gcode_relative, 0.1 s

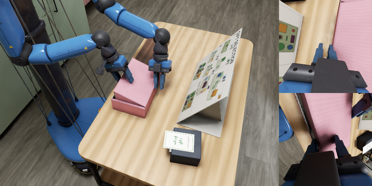R 436 -63 111, 40 1 -92, 92 2 40, 52. L 583 -13 76, 16 -49 -86, -99 -2 -17, 18. Base. Camera 776 -691 880, -25 58 -77, 93 37 -2

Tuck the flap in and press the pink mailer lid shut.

T1 G91 G1 X-4.0 Y-0.3 Z-1.4 A0.0 B0.0 C0.0 S84.3
T2 G91 G1 X1.3 Y0.4 Z-0.2 A0.0 B0.0 C0.0 S18.1
